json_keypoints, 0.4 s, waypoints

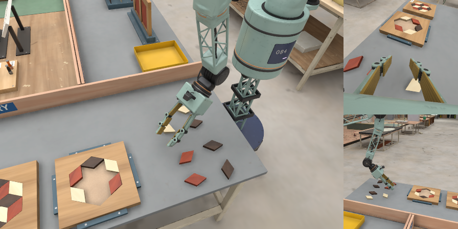R 332 -673 81, 22 -65 -72, -95 -30 -2, 70. Base. Camera 892 -891 928, -60 25 -76, 34 94 5
{"arm": {"points": [305.7, -594.4, 167.4, 374.8, -659.5, 81.3, 289.1, -686.5, 79.8]}, "base": [0.0, 0.0, 0.000]}

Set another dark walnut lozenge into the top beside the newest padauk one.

{"arm": {"points": [311.7, -510.8, 165.6, 342.5, -599.2, 78.1, 254.0, -583.9, 77.7]}, "base": [-0.1, 0.0, 0.000]}
